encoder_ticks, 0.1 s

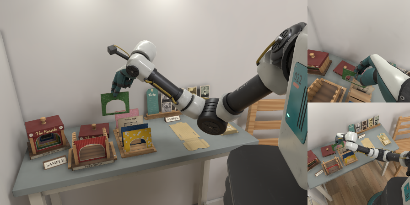R joints 29 30 104 5 -92 67, 552 -441 220, 38 15 -91, 46 -89 5, 0, tips 15 41 124, 23 53 125, 7 53 125, -10 41 56, -22 41 51. Torso joints 364. Base. Camera 235 369 526, 18 -91 -38, -98 -19 -2
2376,2387,3227,2100,1002,2816,0,15,41,124,23,53,125,7,53,125,-10,41,56,-22,41,51,364,0,0,2048

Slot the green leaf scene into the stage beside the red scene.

2411,2242,3220,1953,977,2768,0,17,55,119,22,46,122,6,47,122,-10,42,56,-21,42,51,364,0,0,2048
